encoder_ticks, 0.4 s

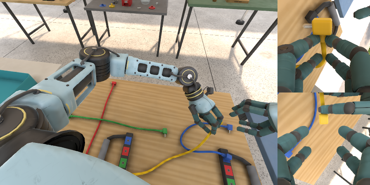R joints 73 65 -75 104 115 -67 -43, 470 -168 183, 1 64 -77, 27 74 62, 42, tips 19 -29 131, 19 29 131, -19 30 132, -19 -29 132. L joints 77 24 -93 90 -58 48 -63, 420 -106 140, -24 -74 -62, -22 -59 78, 3, tips 18 8 132, 19 -12 132, -19 -9 133, -19 11 133. Torso joints 715. Base. Camera 119 37 588, 53 31 -79, 51 -86 0
2881,2785,1195,3229,3361,1280,1564,42,19,-29,131,19,29,131,-19,30,132,-19,-29,132,2928,2326,995,3071,1388,2596,1334,3,18,8,132,19,-12,132,-19,-9,133,-19,11,133,715,0,0,2048

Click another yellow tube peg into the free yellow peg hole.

2872,2730,1165,3231,3290,1303,1613,26,19,-21,131,19,20,131,-19,20,132,-19,-19,132,2928,2326,995,3071,1388,2596,1334,0,18,-17,118,19,23,110,-19,25,109,-19,-23,110,715,0,0,2048
